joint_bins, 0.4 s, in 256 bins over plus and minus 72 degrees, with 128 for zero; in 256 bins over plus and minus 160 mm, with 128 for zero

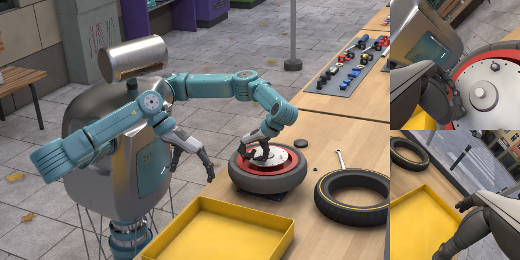R joints 151 66 -105 127 92 -84 61, 447 -262 266, 0 0 -100, 100 0 0, 96, tips 15 -12 123, 21 106 124, 4 106 125. L joints 107 14 -93 63 127 -111 -120, 487 94 115, -1 -1 -100, 100 7 -1, 9, tips 17 -30 106, 18 -64 107, 7 -43 74. Torso joints 221. Base. Camera 1081 -1378 1020, -43 79 -44, 89 45 -8

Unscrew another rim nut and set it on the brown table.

128 128 128 128 128 128 128 255 128 128 128 128 128 128 128 128 128 138 119 111 129 127 123 88 23 128 128 128 128 128 128 128 128 128 128 128 128 128
